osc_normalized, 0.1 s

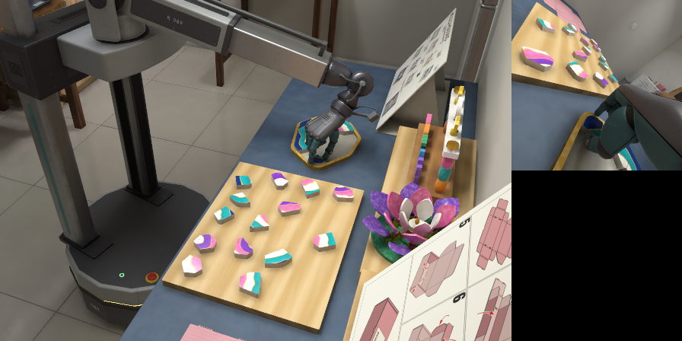R 672 92 827, -5 -12 -99, -40 -91 13, 16, tips 15 23 122, 15 75 123, 7 32 71, -8 29 67, -17 30 59. Base. Camera 1160 -957 1682, -44 65 -62, 83 56 0

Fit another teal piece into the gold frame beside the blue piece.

[0.000, 0.000, 0.000, 0.000, 0.000, 0.000, 0.59, 0.000, 0.000, 0.000, 0.000, -0.008, 0.000, 0.000, 0.000, 0.000, 0.001, -0.001, 0.012, 0.000, 0.000, 0.000, 0.000, 0.000, 0.000]
